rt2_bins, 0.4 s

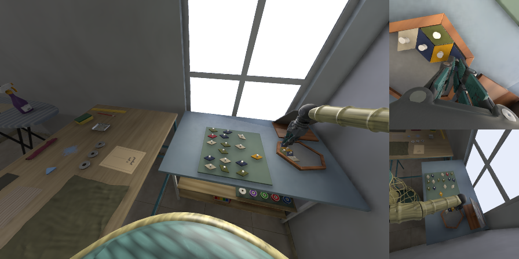R 911 -245 45, 0 0 -100, 83 56 0, 10. Camera 126 36 669, 67 33 -67, 45 -89 0

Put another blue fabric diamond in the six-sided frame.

0 127 129 126 128 128 128 203
